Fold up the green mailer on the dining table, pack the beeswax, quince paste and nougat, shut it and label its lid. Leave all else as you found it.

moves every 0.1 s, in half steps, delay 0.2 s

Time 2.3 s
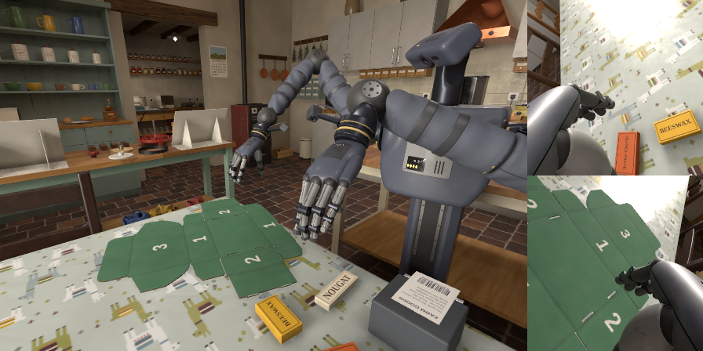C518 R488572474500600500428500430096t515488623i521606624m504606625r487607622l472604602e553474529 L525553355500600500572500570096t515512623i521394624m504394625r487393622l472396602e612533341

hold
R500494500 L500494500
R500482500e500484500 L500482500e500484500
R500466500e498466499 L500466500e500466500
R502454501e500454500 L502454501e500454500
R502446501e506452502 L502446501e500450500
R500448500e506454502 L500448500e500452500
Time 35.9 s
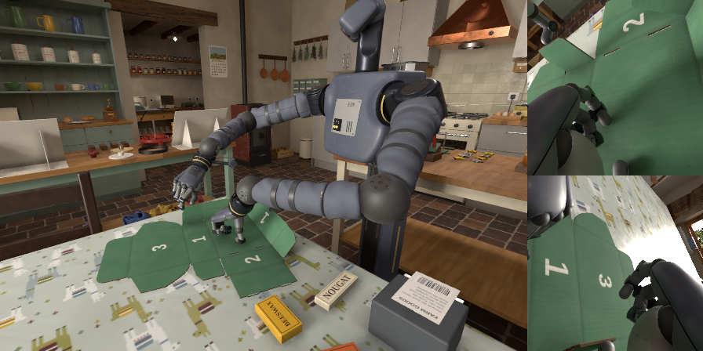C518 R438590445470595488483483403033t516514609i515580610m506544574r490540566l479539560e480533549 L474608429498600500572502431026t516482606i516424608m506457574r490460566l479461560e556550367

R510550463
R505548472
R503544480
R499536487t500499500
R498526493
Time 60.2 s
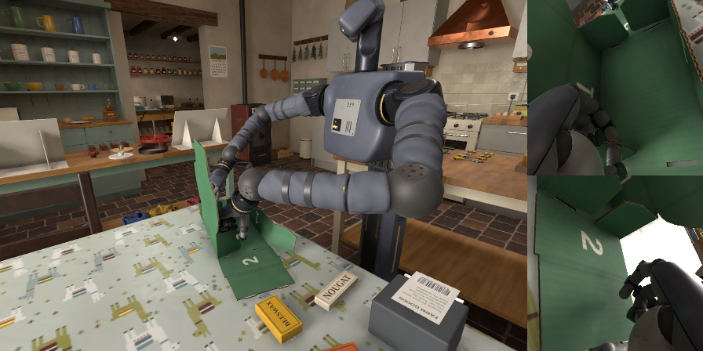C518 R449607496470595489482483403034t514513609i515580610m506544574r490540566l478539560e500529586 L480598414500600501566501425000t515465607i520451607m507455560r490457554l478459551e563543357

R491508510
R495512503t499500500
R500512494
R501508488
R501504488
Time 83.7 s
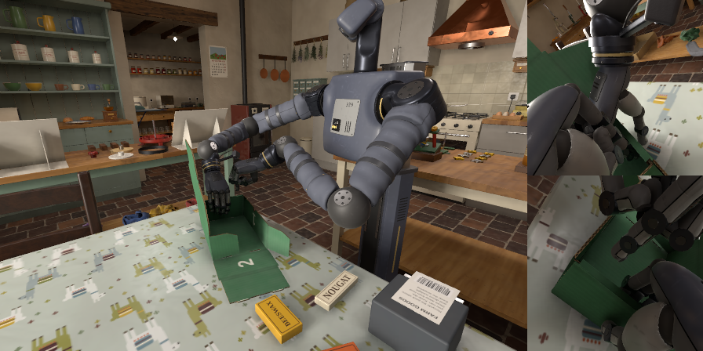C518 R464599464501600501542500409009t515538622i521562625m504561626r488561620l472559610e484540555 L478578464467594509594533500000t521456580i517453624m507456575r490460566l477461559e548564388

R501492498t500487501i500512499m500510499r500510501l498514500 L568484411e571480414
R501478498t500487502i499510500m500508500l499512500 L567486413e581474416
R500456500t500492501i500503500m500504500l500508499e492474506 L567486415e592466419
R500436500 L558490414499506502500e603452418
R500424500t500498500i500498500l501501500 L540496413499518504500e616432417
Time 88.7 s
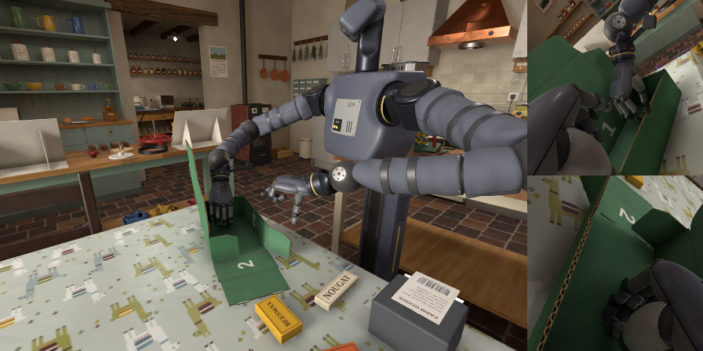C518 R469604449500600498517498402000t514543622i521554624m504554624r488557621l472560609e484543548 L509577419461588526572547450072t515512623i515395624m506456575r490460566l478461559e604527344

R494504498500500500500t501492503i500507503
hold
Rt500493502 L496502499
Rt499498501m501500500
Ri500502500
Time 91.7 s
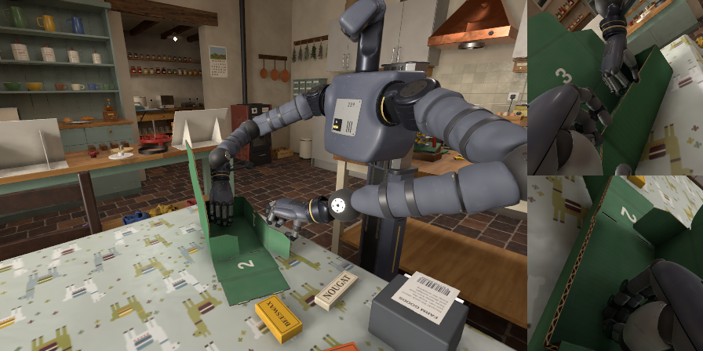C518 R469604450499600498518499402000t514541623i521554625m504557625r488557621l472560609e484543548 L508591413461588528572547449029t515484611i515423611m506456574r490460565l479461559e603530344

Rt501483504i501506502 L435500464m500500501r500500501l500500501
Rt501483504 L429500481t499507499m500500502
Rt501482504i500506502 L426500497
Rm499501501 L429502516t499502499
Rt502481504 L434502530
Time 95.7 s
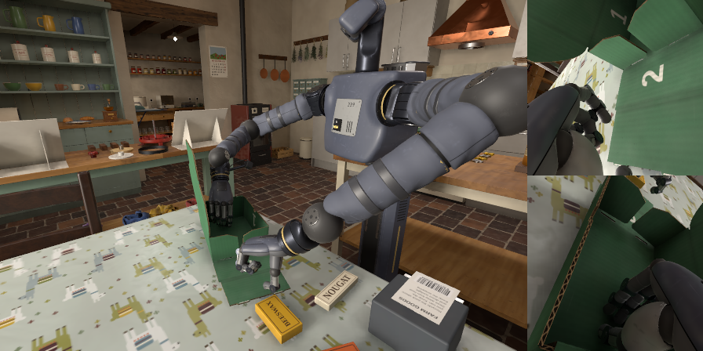C518 R469603450499600499518499402010t516533625i521560627m504557626r488557621l472560609e484543548 L493601371470595489578518440034t516487609i515420610m506456574r490460566l479461560e580505344

Rt501486501i500502500
Rt501490501i500501500
Rt501493501i501500500
R502550515t500496501i500499500 Lt500501501
R501548521t500498501i500498500 L492502506
R496546530t499500501 L488500513
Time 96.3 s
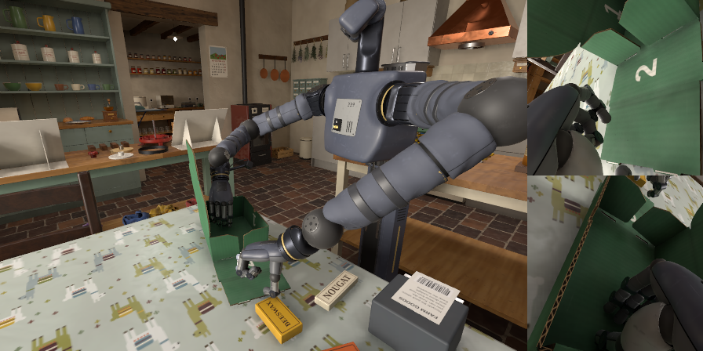C518 R469603450499600500518500402017t517527626i521561626m504557626r488557621l472560609e483542548 L493603371470595489578518439033t515486609i515420610m506456574r490460566l479461560e581508344

R494546538t499501501i500496499 L487500519
R490546545t498501500i500493498 L485502523
R487548546t498500500i500491497 L488504522
R487548540t497498500i500495498 L488506515
R492548531 L490508506
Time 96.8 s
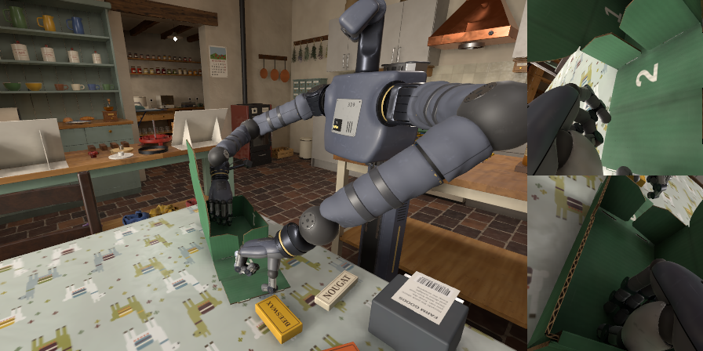C518 R468603453499600500518500402009t517535626i521560626m504557626r488557621l472560609e484542551 L492603375470595489578518440034t515487610i515420610m506456574r490460566l479461560e580510344

Ri500499500
Rt499490502m501502501 L496504501
Rt500488503i500501501
Rt500487503i500502501
Rt501487503i500503502m500503501
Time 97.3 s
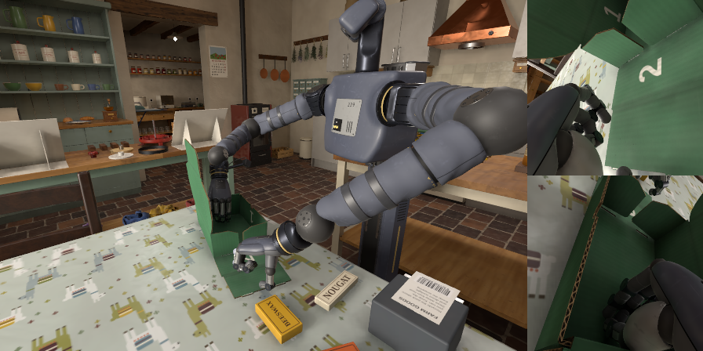C518 R467604457498600500518500402000t514542623i521554624m504555625r488557621l472560609e485542553 L491603377470595489578518439034t515487610i515420610m506456574r490460566l479461560e580512344

Rt501486503i500504502
Rt501485503i500505502m499503501
Rt502485503i500507502m499503501
Rt502484503i500508502
Rt503483504i500509503m500503502
Ri500510503
Rt504482504e509514506 Le504508499
Rt504481504i501511503m500504502
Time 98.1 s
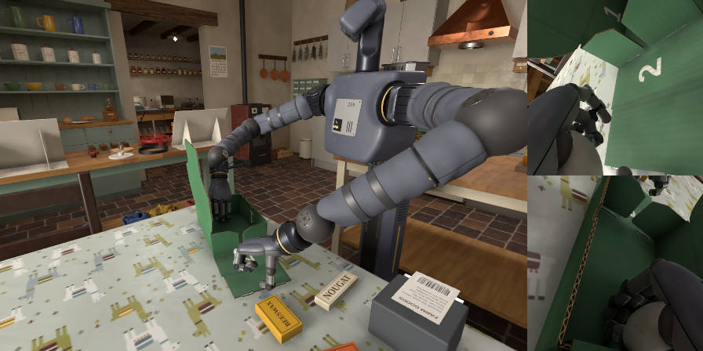C518 R467604456499600500518500402000t513540623i521553624m504556624r488557621l472560609e485542553 L491603377470595489578518440034t515487610i515420610m506456574r490460566l479461560e580512344

Ri501512503 Le506510500
Rt504480504 Le511516499
Rt504479504i501513503 Le515518498
Rt505478504 Le517522498
Ri501513504 Le519526499
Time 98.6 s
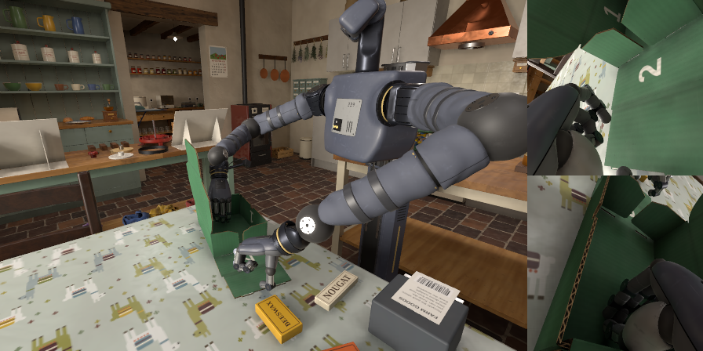C518 R467604456498600500518500402000t514540623i521554624m504556625r488557621l472560609e485542553 L491603377470595489578518440034t515487610i515420610m506456574r490460566l479461560e581514344

Rt505477504i501513504m499504503 L494504500e521530499
Le518532501
Rt505476504i501514504 Le520532501
Ri501515504 Le520536503
Rt506476504i501516504 Le524538504
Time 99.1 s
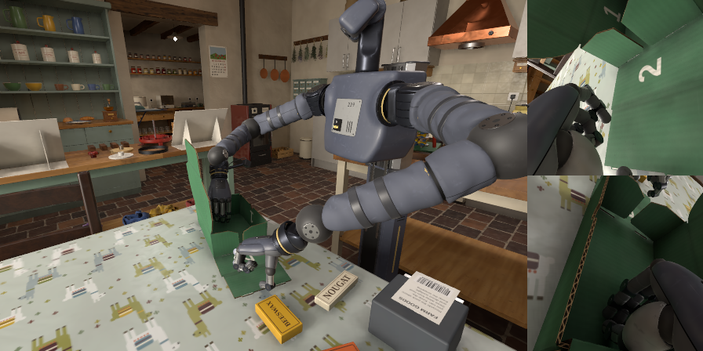C518 R467604456498600499518499402001t514540623i521554625m504556625r488557621l472560609e485542553 L491603377470595489578518439034t515487610i515420610m506456574r490460566l479461560e586521343

Rt505476503i501516503m499505502 Le521538506
Ri501516503 Le519536507
Ri500517503 Le516536509
Rm500506502 Le518536509
Ri500517503 Le516538511
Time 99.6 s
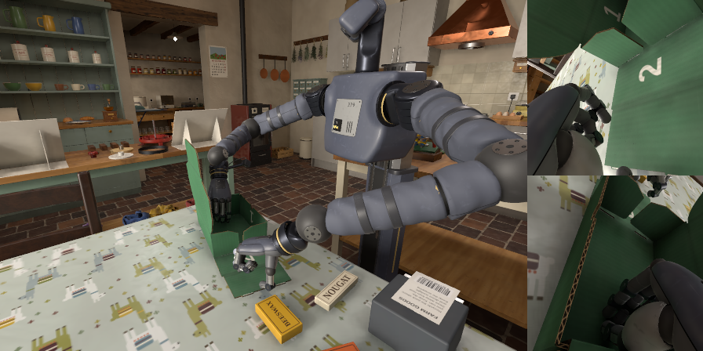C518 R467604456499600499518499402003t515538624i521555625m504556625r488557621l472560609e485542553 L491603377470595489578518439034t515487610i515420610m506456574r490460566l479461560e592531345

Le515538512
Le515540514
Le514542516
Ri501515504 Le514544518
Le513544522
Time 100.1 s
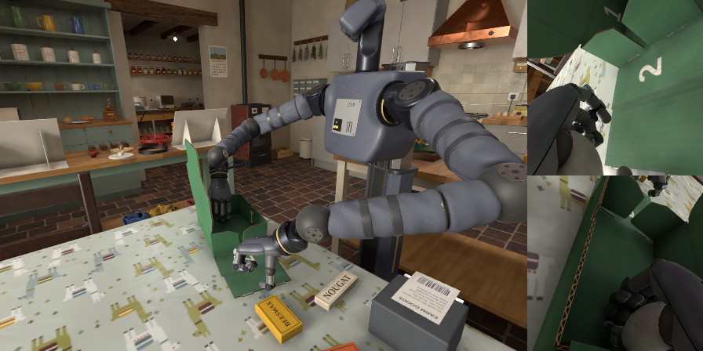C518 R467604456498600500518500402005t515538624i521557625m504557625r488557621l472560609e485542553 L491603377470595489577518439034t515487610i515420610m506456574r490460566l479461560e596541348

L501504502501496498500e516532517
L515506504501490498500e525512507
Rm500504502 L517510507498490499500e524504502
Rt503479503 L507520504
L496522505
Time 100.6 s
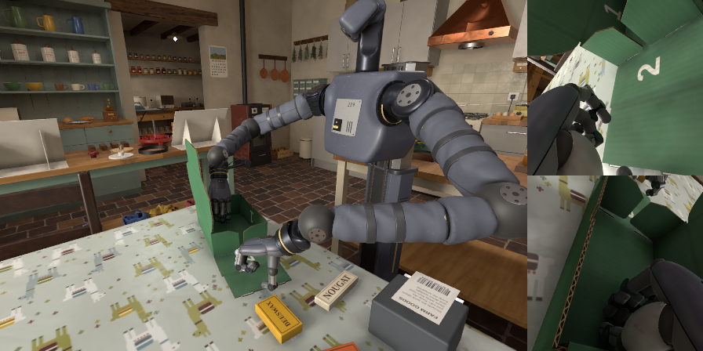C518 R467604456499600500518500402006t517536624i521556625m504558625r488557621l472560609e485542553 L493604377471595489580518442034t515487610i515420610m506456574r490460566l479461560e601549352

Rm500503502 L492516508
Rt502480503i502516503 L489508509
L491504510
L492502508t500499500
Rt501481503m500502501 L492496508
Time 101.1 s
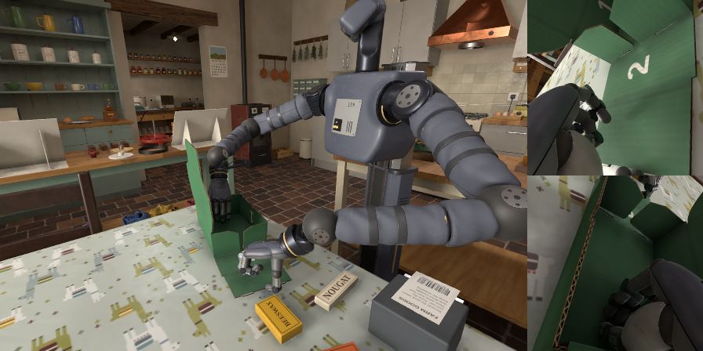C518 R467604456499600499518500402006t517536624i521557625m504558626r488557621l472560609e485542553 L494607378471595487581517444034t515487610i515420610m506456574r490460566l479461560e602551353

L493494502
Rt500481503i501515503 L498494493t502498499
Rt500482503m500501501 L499502489
L498512493
Rt499482503i500514503 L496516501
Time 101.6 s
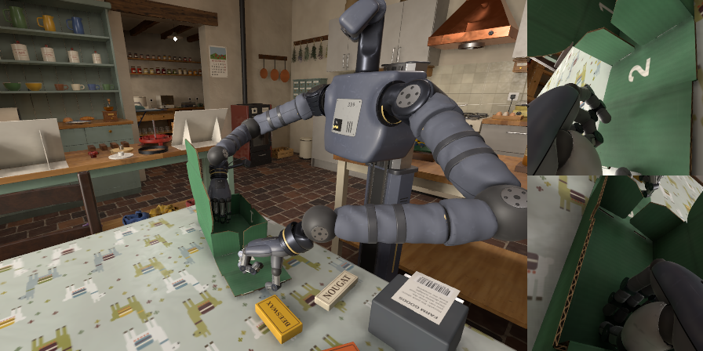C518 R467604456499600499518500402007t517536624i521558625m504559626r488557621l472560609e485542553 L494605379471595487581517443034t514487610i515420610m506456574r490460566l479461560e602550352

Rm500500501 L492510506t500501500
Ri500513503 L489504509
Rt499482503m500499500 L489504509
Rt498482503 L492502508
L492498506
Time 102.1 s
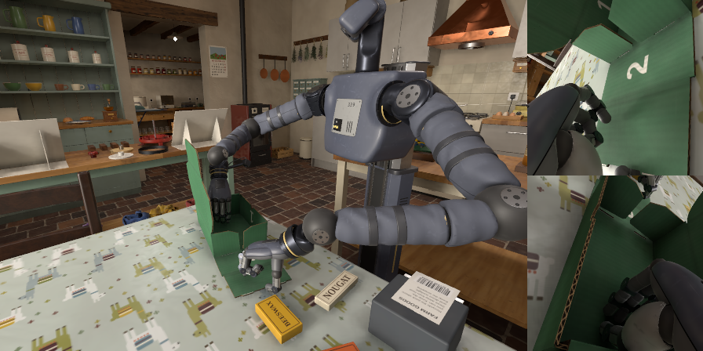C518 R467604456499600499518499402007t516537624i521558626m504559626r488557621l472560609e485542553 L494607378471595487581517444034t515487609i515420610m506456574r490460566l479461560e602551353

Rt498483503i501512503m500499500 L492492506
L493484504
Rm500499500 L492476506t503498499
Ri501511503 L492468508
Rt497483502 L491460512502500499500t503497499
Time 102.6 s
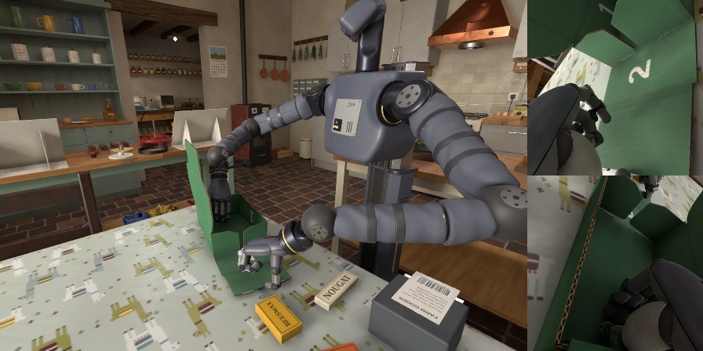C518 R467604456499600499518499402006t516537625i521558626m504558626r488557621l472560609e485542554 L494605379471595487581517443035t514488610i515420610m506456574r490460566l479461560e601551352

Ri501511502 L488454515502504499500t503497499
L485444525505512495500
Rt497485502 L482434535510522492500t504498499
Ri502512502 L476426549513532489500t503498499
Rt497486502m500500499 L471426561514534487500
